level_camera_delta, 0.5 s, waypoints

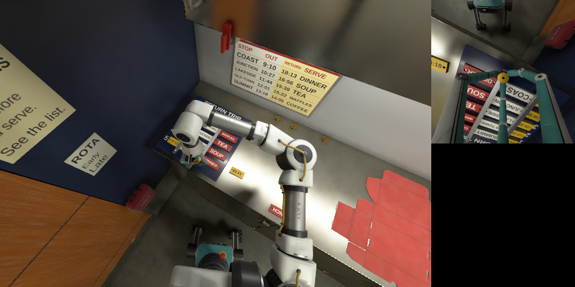R -90 770 294, 0 100 0, -83 0 56, 22, tips 0 -18 199, 15 9 200, -15 9 199. Base. Camera 820, 0 89 45, 100 0 0

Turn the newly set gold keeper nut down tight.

R499500500500587500485t500508497i490494496m509496497 B500500500
